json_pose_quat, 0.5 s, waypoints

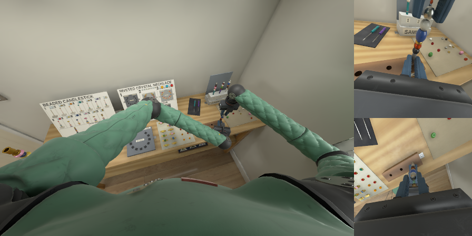R 612 -357 173, 0 0 -100, -5 -100 0, 21. L 604 -355 73, 92 -20 -34, -21 -98 0, 10. Base. Camera 134 -11 848, 56 -2 -83, -4 -100 0
{"right": {"position": [0.612, -0.357, 0.173], "rotation": [0.000, 1.000, -0.023, 0.001], "gripper": 0.021}, "left": {"position": [0.604, -0.355, 0.073], "rotation": [0.060, 0.813, -0.088, 0.573], "gripper": 0.010}, "base": [0.000, 0.000, 0.000]}

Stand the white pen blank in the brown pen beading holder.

{"right": {"position": [0.612, -0.357, 0.174], "rotation": [-0.001, 0.876, 0.483, 0.002]}, "left": {"rotation": [0.060, 0.815, -0.088, 0.570], "gripper": 0.000}, "base": [0.000, 0.001, 0.000]}
